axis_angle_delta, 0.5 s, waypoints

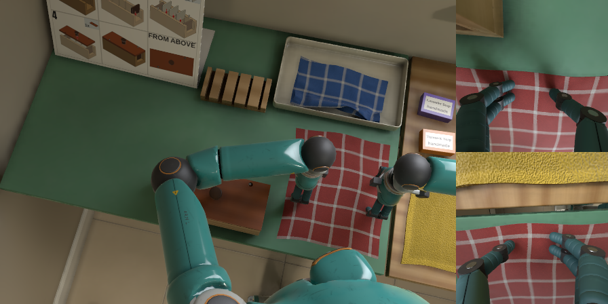R 367 -126 17, 0 0 -100, -99 13 0, 55, tips 0 -36 145, 12 36 146, -12 35 146. L 388 63 17, 0 0 -100, 99 -12 0, 55, tips 0 37 145, 12 -35 147, -12 -35 147. Base. Camera 95 217 1121, 31 3 -95, 9 -100 -1

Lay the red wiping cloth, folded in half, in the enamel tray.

right position: 0.0 0.0 -0.4; gripper: 5.5; thumb: 0.0 0.1 0.0; index: 0.0 0.0 0.0; middle: 0.0 0.0 0.0
left position: 0.0 0.0 -0.5; gripper: 5.5; thumb: 0.0 0.0 0.1; index: 0.0 0.0 0.0; middle: 0.0 0.0 0.0
base: 0.0 0.0 0.0
